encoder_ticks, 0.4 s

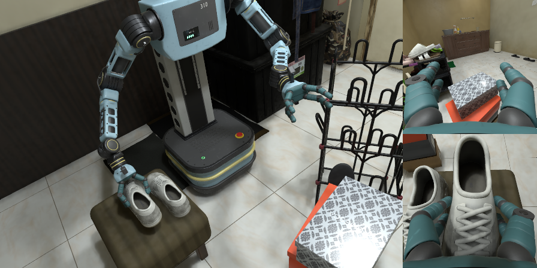R joints -42 25 30 88 84 -33 29, 293 -511 413, 68 2 -74, 2 -100 -1, 67, tips 18 -36 131, 19 47 131, -19 53 132, -19 -48 132. L joints 31 24 -53 92 137 27 -16, 642 29 707, 93 -36 -2, -36 -92 -13, 105, tips 19 60 131, 19 -61 131, -19 -61 131, -19 60 131. Torso joints 439. Camera 1122 -607 1260, -70 36 -62, 56 81 -17
1574,2329,2385,3054,2999,1670,2378,67,18,-36,131,19,47,131,-19,53,132,-19,-48,132,2406,2320,1440,3093,3610,2360,1863,105,19,60,131,19,-61,131,-19,-61,131,-19,60,131,439

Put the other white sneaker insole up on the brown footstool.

1686,2298,2358,2880,3070,1672,2201,52,18,-11,125,20,3,121,-18,9,127,-18,-6,125,2405,2320,1441,3094,3609,2360,1864,105,19,61,131,19,-61,131,-19,-61,131,-19,60,131,439
